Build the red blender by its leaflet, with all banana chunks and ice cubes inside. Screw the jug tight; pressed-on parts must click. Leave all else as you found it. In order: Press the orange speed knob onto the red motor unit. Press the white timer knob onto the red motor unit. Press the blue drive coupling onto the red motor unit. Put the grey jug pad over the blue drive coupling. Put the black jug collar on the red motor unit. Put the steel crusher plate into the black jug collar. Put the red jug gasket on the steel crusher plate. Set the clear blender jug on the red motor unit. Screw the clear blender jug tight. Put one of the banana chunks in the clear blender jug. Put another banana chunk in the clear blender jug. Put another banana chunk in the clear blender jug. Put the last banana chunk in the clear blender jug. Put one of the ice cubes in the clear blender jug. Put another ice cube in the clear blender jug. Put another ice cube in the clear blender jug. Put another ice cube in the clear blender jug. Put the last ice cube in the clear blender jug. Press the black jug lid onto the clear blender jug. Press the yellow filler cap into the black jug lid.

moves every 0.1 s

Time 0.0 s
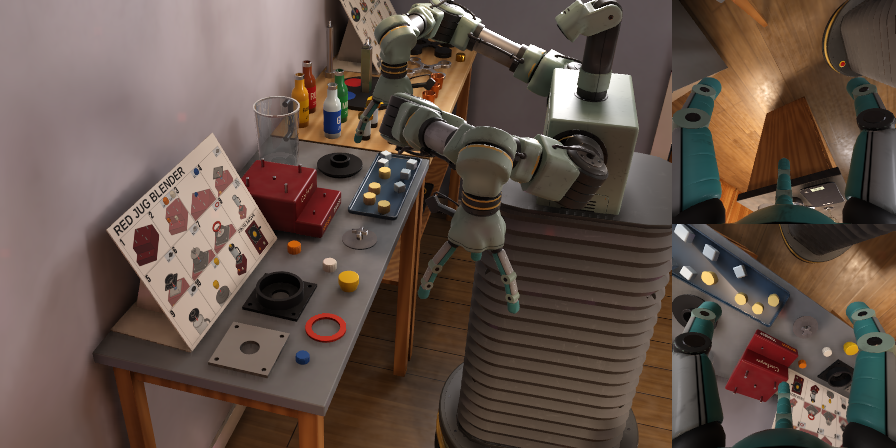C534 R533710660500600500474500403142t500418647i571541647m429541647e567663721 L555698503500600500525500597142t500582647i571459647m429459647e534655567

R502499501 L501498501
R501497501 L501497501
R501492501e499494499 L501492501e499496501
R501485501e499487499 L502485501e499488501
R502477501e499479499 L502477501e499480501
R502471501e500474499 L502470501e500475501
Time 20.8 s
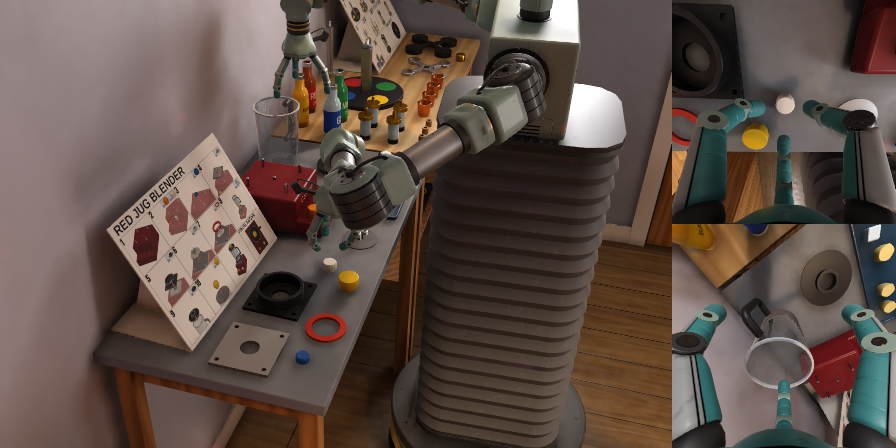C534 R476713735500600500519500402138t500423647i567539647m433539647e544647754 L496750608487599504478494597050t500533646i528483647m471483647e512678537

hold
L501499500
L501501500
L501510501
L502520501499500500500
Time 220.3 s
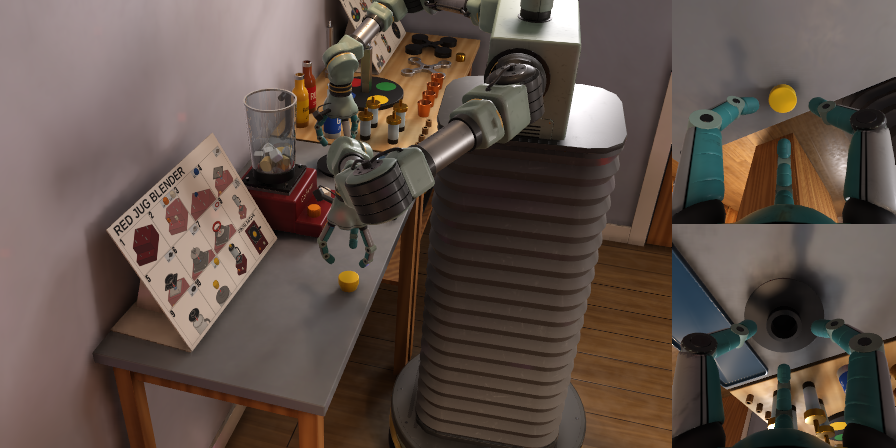C534 R503752724500600500469500595070t500457647i537521646m463521647e552657762 L507748591500600500523500597064t500540646i535480647m466480646e518667525

R499532498
R500528499
R501522500
R501513500
hold
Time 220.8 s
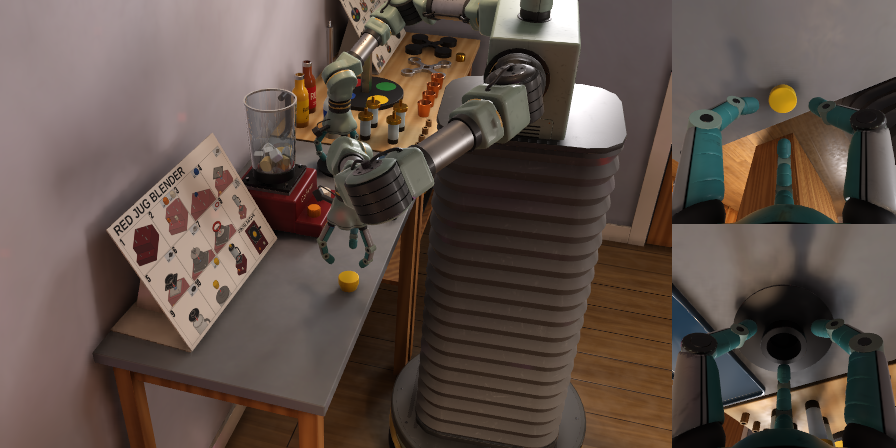C534 R503762723500600500469500595070t500457647i537521646m463521647e550665759 L507748591500600500523500597064t500540646i535480647m466480646e518667525

hold
Rt500505500i496498500m504498500
Rt500512500i490494500m511494500
Rt500513500i490494500
Rt500512500i490494500m511493500
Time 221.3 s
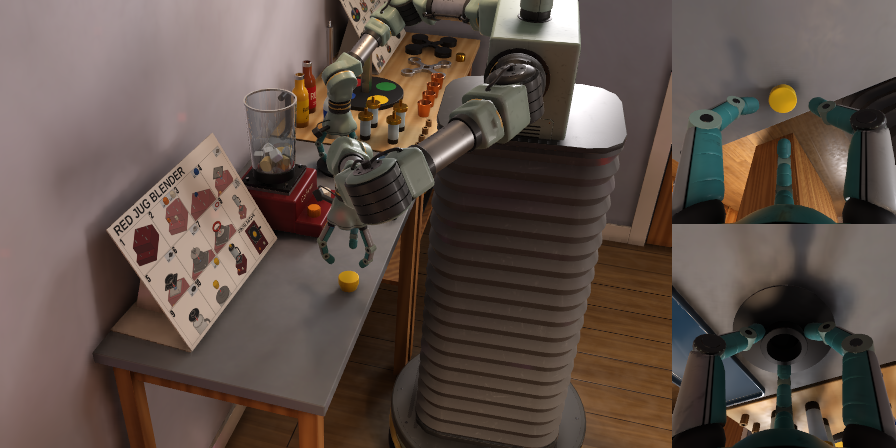C534 R503762723500600500469500595050t500468647i529517647m471517647e550665759 L507748591500600500523500597064t500540646i535480647m466480646e518667525

Rt500502499i497498500m502499499
Rt500509496i490495496m512492495
Rt500517493i480489491m522486489
Rt500523490i474485486m528483485
Rt500522491
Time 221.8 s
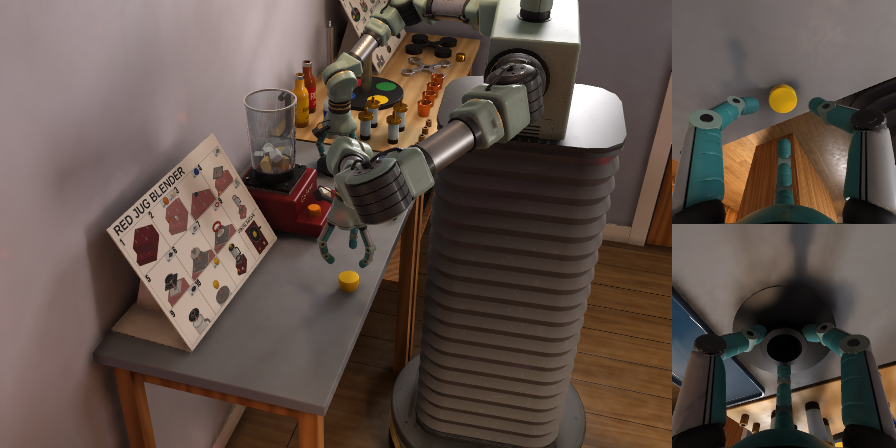C534 R503762723500600500469500595047t500469646i527516646m472516646e550665759 L507748591500600500523500597064t500540646i535480647m466480646e518667525

Ri475486488
Ri476486488
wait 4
R500498499
hold
hold
hold
R501483499
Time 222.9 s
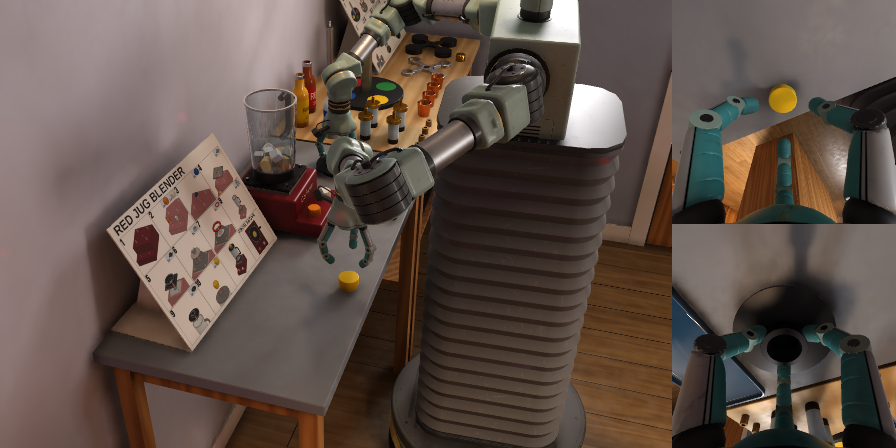C534 R502762723500600500469500595046t500469646i527516646m472516646e550665759 L507748591500600500523500597064t500540646i535480647m466480646e518667525

R501467499
R501448500
R502438500
R502432500e506456506
R501431500
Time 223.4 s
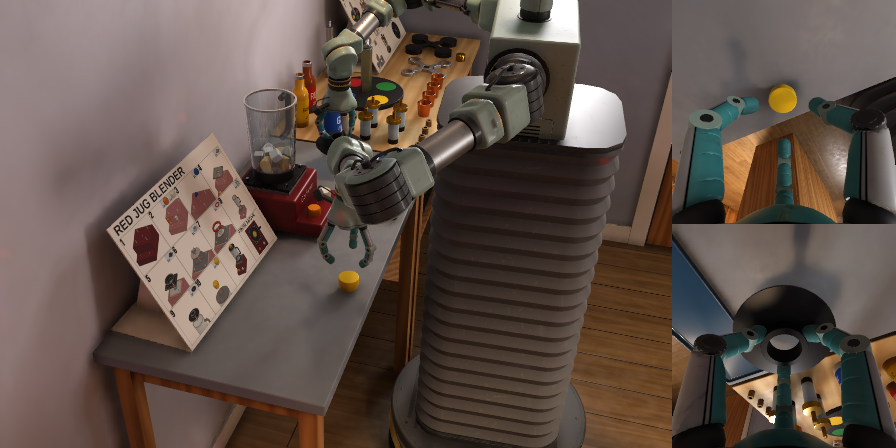C534 R502743723500600500469500595046t500469646i527516646m472516646e552652762 L507748591500600500523500597064t500540646i535480647m466480646e519667525

R501431500
R500431499
R498431495
R495433490
R489435482
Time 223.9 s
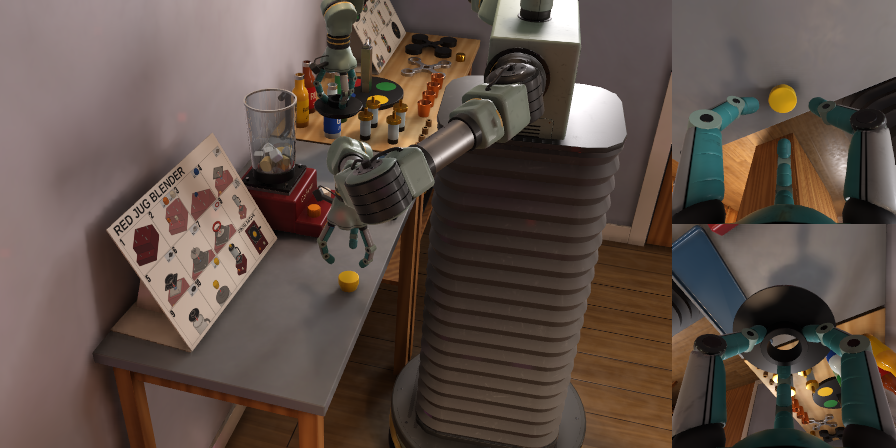C534 R502714722500600500469500595046t500469646i527516646m472516646e556635763 L507748591500600500523500597064t500540646i535480647m466480646e518667525

R484438476
R479443469
R476447464
R473452460
R471455457
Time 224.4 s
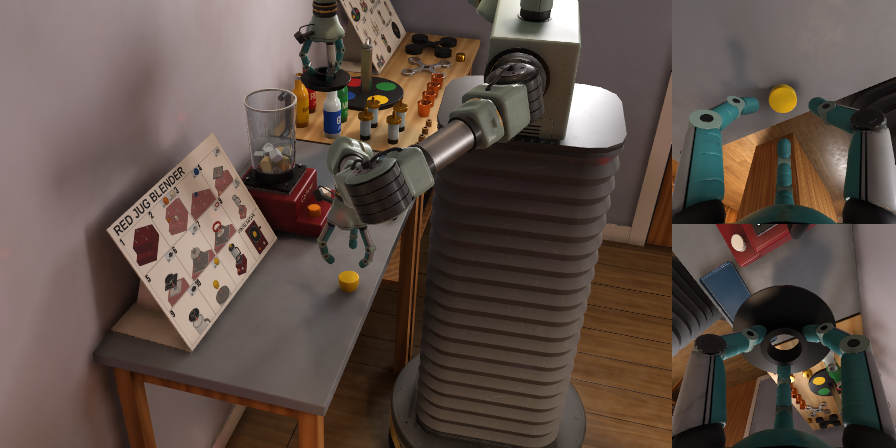C534 R493691709500600500469500595046t500469646i527516646m472516646e548621751 L507748591500600500523500597064t500540646i535480647m466480646e518667525

R469460455i476485488
R468464453
R467469451
R465472450
R464477449
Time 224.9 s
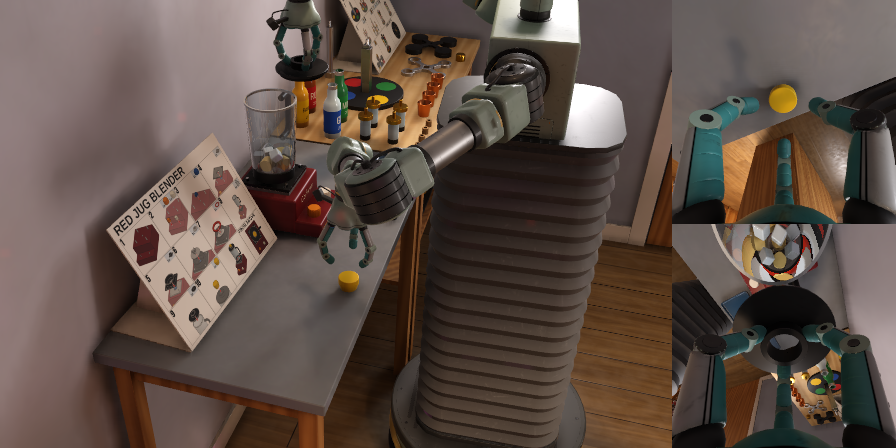C534 R478676689501600500469500595046t500469646i527516646m472516646e536614729 L507748591500600500523500597064t500540646i535480647m466480646e518667525

R464482448
R465492449
R469501453
R477512466
R487520481
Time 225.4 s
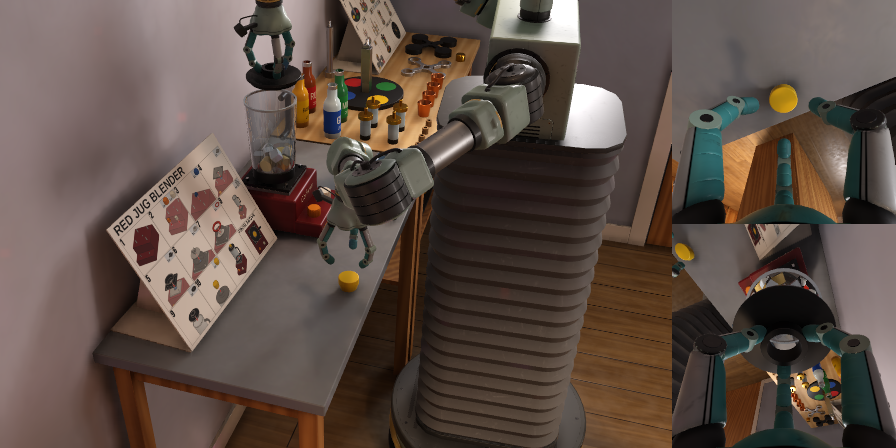C534 R463674668501600500469500595046t500469646i527516646m472516646e526618700 L507748591500600500523500597064t500540646i535480647m466480646e518667525

R496520494
R501516500
R502508502
hold
hold
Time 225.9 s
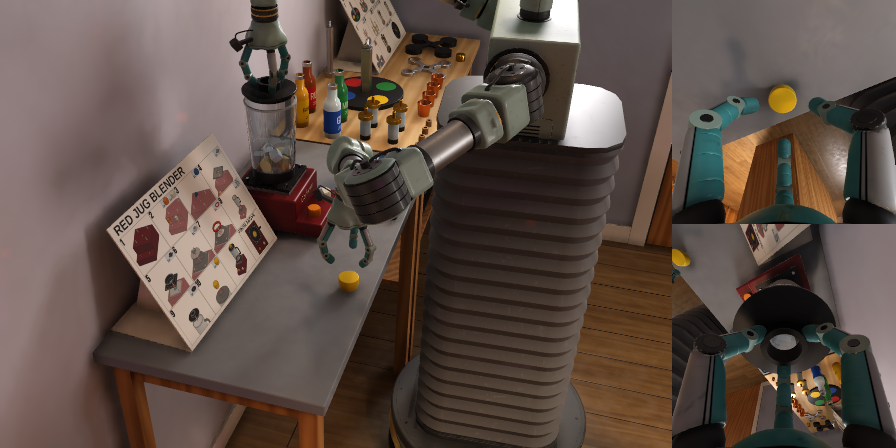C534 R461680666500600500469500595046t500469646i527516646m472516646e525622699 L507748591500600500523500597064t500540646i535480647m466480646e518667525

hold
hold
hold
hold
R504499502
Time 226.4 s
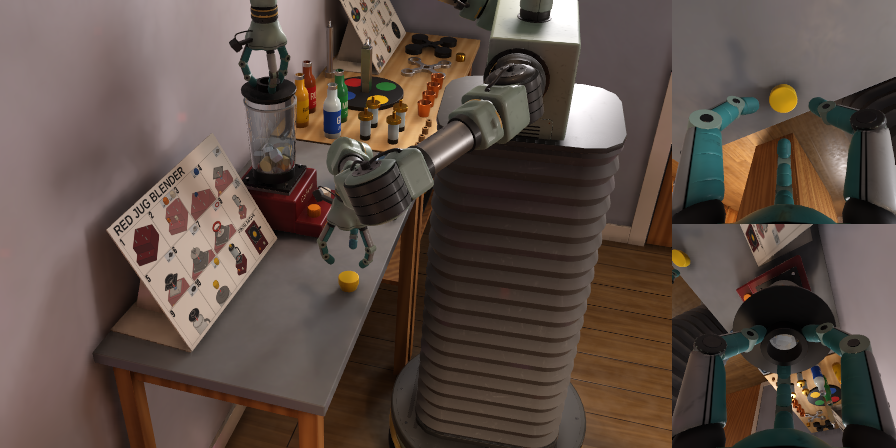C534 R461680666500600500469500595046t500469646i527516646m472516646e525622699 L507748591500600500523500597064t500540646i535480647m466480646e518667525

R505499503
hold
hold
hold
R502503501
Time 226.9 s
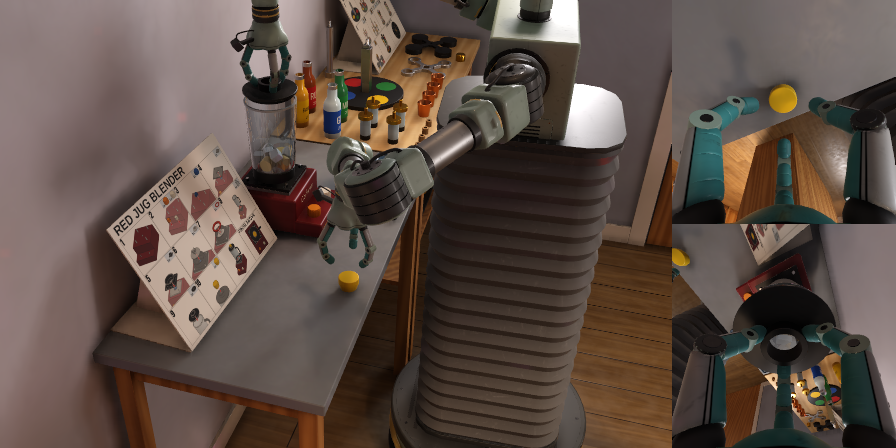C534 R462680667500600500469500595046t500469646i527516646m472516646e525622700 L507748591500600500523500597064t500540646i535480647m466480646e518667525

R502508501
R502511501
R503510501
hold
R503502501
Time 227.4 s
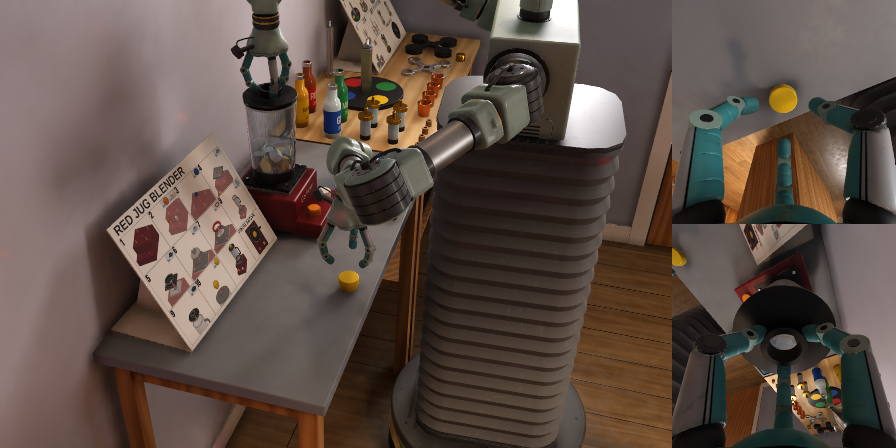C534 R462684667500600500469500595046t500469646i527516646m472516646e524624701 L507748591500600500523500597064t500540646i535480647m466480646e518667525

hold
hold
Ri477484488
hold
R502499500
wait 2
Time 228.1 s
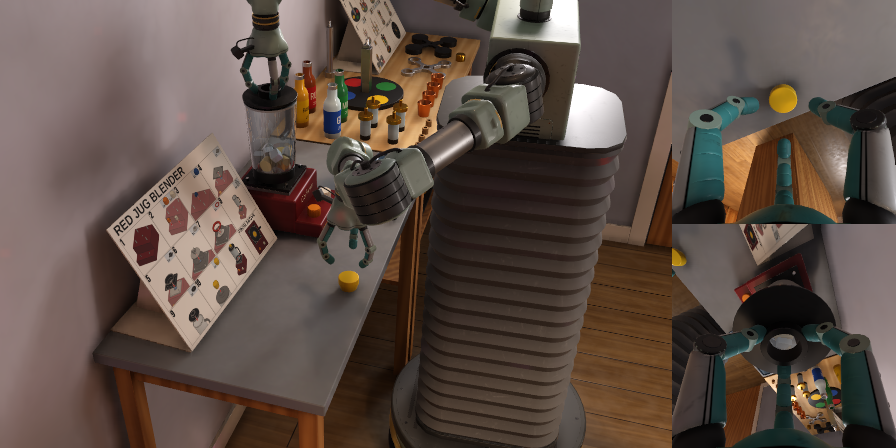C534 R462684666500600500469500595046t500469646i527515646m473516646e524624701 L507748591500600500523500597064t500540646i535480647m466480646e518667525

hold
R502501501
R502505501
R502508501
R503508501
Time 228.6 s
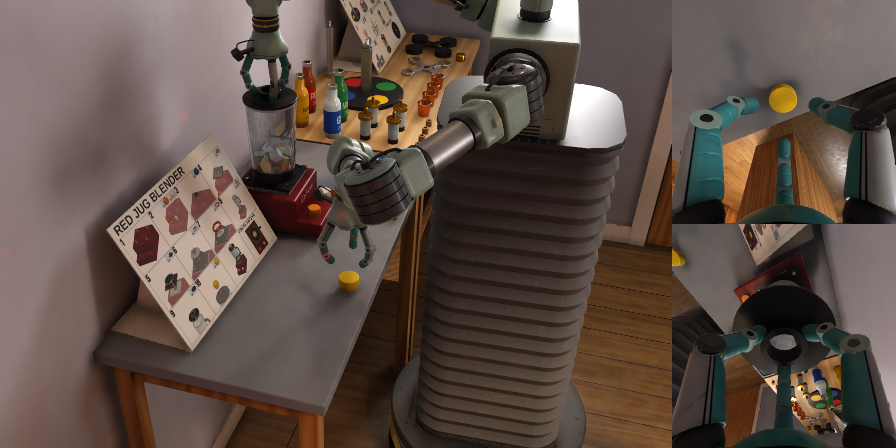C534 R462686666500600500469500595046t500469646i527515646m473516646e524625701 L507748591500600500523500597064t500540646i535480647m466480646e518667525

R503510501
R502512501500500499500
R502512501
Ri475486488m526484487
hold
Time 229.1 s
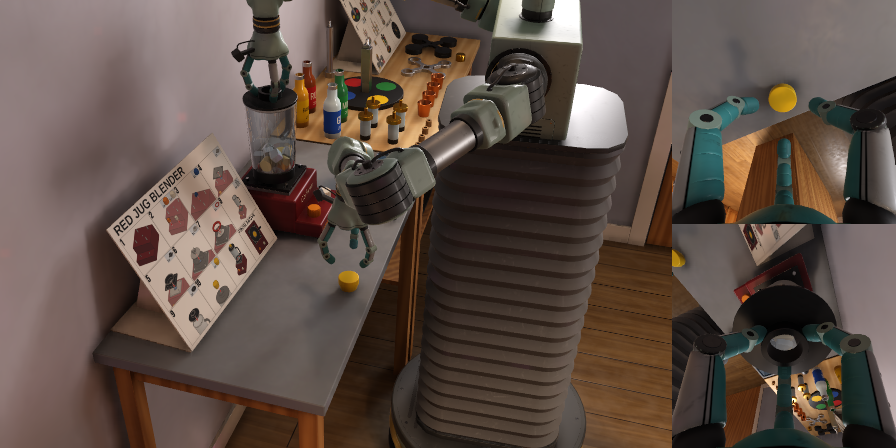C534 R462686666500600500470500595046t500470646i528516645m473516646e524626701 L507748591500600500523500597064t500540646i535480647m466480646e518667526

hold
R502506500t500511496i487492495m514491495
R502501500t500499500i500499500m501500500
R502500500t500498500i501500500m499500500
Rt500497500i502501500m498501500
Rt500497500i503501500m498501500
